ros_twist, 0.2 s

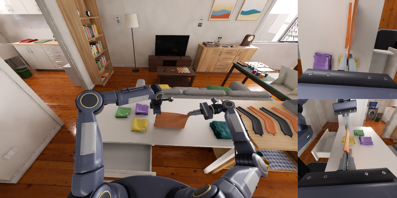R 530 -270 1054, 0 93 -37, 99 4 11, 2. L 528 -34 1048, 16 -9 -98, -99 -1 -16, 3. Base. Camera 58 3 1597, 75 4 -66, 5 -100 0

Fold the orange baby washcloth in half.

right_twist: {linear: {x: -0.063, y: 0.001, z: -0.058}, angular: {x: -0.05, y: -0.08, z: 0.03}}
right_gripper: {position: 0.000}
left_twist: {linear: {x: -0.068, y: -0.001, z: -0.056}, angular: {x: 0.01, y: -0.05, z: 0.00}}
left_gripper: {position: 0.006}
cmd_vel: {linear: {x: 0.000, y: 0.000}, angular: {z: 0.00}}
